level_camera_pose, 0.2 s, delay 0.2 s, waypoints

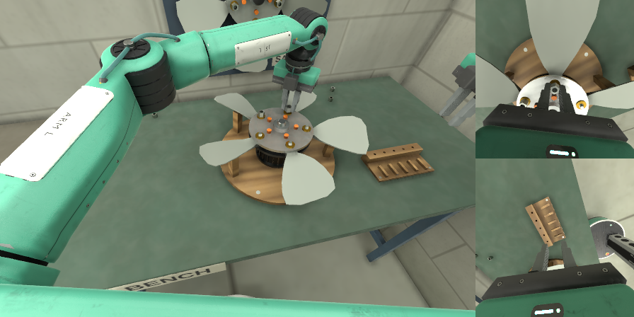R 495 325 400, -1 100 0, -3 0 -100, 26. L 152 398 537, 0 100 0, 87 0 -50, 18. Base. Head 3 50. Camera 532, 0 77 64, 100 0 0
R624581350499600500497500400026 L538599384500600500587500450018 B500500500 E500500

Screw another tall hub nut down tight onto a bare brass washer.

L538600384500600500588500452024 B500501500 E499500
